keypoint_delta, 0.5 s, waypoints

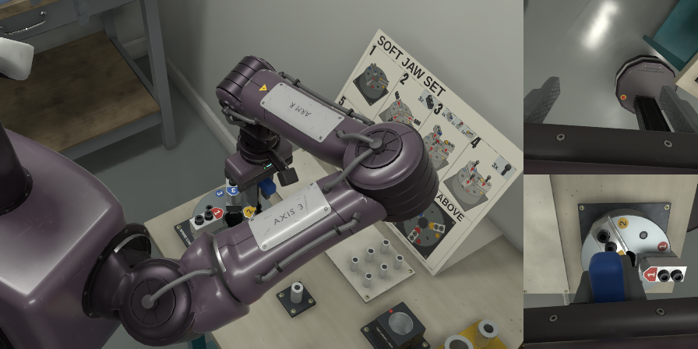R 4 927 704, 0 100 0, -80 0 -60, 19. L -379 759 1022, 0 100 0, 86 0 -51, 110. Base. Camera 1973, 1 78 63, 100 -1 0

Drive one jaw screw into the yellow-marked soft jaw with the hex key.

R499500500485500467514500534 L500500500 B500500500
